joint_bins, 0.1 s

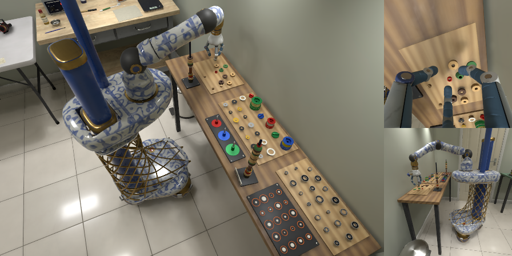R joints 22 69 56 78 -60 65 107, 612 79 871, -1 -2 -100, 43 -90 2, 47, tips 0 -31 146, 28 16 147, -27 16 146. Torso joints 587. Base. Camera -251 -774 1760, 37 46 -81, 77 -63 -1

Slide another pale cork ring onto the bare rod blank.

128 131 127 124 128 126 124 85 128 128 128 128 128 128 128 128 128 128 128 128 128
